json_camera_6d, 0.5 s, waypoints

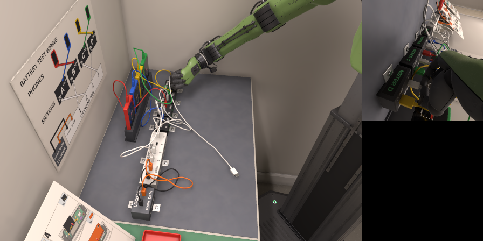R -51 -155 1198, -90 18 39, -15 71 -69, 0, tips 14 39 105, 20 54 109, 6 45 63, -10 42 56. Base. Camera 824, 0 -69 -73
{"arm": {"position": [-0.051, -0.155, 1.198], "rotation": [0.398, 0.679, 0.617, -0.150, 0.711, -0.687], "gripper": 0.000, "thumb": [0.014, 0.039, 0.105], "index": [0.020, 0.054, 0.109], "middle": [0.006, 0.045, 0.063], "ring": [-0.010, 0.042, 0.056]}, "base": [0.000, 0.000, 0.000]}

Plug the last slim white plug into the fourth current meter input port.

{"arm": {"position": [-0.050, -0.155, 1.202], "rotation": [0.407, 0.678, 0.613, -0.160, 0.713, -0.683], "gripper": 0.000, "thumb": [0.018, 0.046, 0.102], "index": [0.021, 0.045, 0.103], "middle": [0.006, 0.045, 0.065], "ring": [-0.010, 0.042, 0.058]}, "base": [0.000, 0.000, 0.000]}
